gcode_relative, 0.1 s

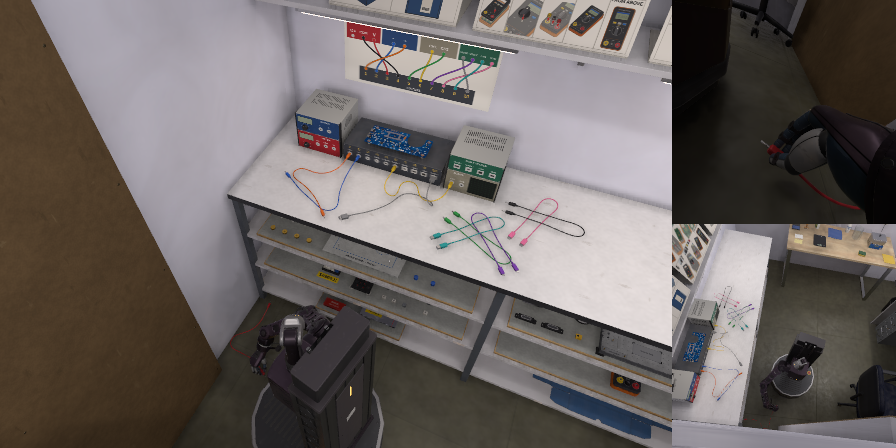R 387 -60 58, -27 12 -96, 21 98 6, 7, tips 14 28 105, 18 48 106, 3 47 106, -10 41 103, -23 42 92. Base. Camera -470 409 2125, 41 -51 -76, -80 -60 -3

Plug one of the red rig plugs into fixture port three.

G91 G1 X0.2 Y-0.3 Z0.9 A0.0 B0.0 C0.0 S0.0
